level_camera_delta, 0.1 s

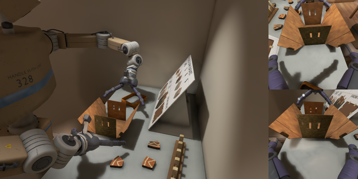R -107 456 555, 26 47 84, 96 0 -29, 126, tips 0 -101 127, 0 101 129. L -32 431 785, -21 71 -68, -96 -1 29, 126, tips 0 101 127, 0 -102 129. Base. Camera 495, 2 41 91, 100 -6 0

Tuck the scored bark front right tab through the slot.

R502499503t500504503i500495505 Lt500497502i500505503 B500500500
